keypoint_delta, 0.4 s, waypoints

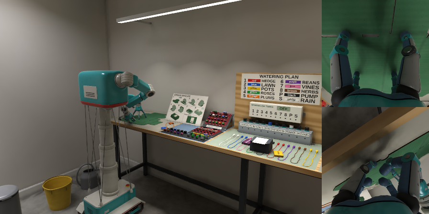R -309 590 2223, 22 82 52, 30 -57 76, 10, tips 0 -4 125, 20 0 91, 0 19 91, -20 0 91. L -250 592 2430, 1 100 0, -9 0 100, 126, tips 0 74 123, 74 0 122, 0 -73 123, -73 0 123. Base. Camera 1454, 0 20 98, 100 2 0

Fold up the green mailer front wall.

R521464527501500498499506491t500503499i500500500m500500500r500500500 L498514500501502490499499504t500492503i491500503m500501500r501500501
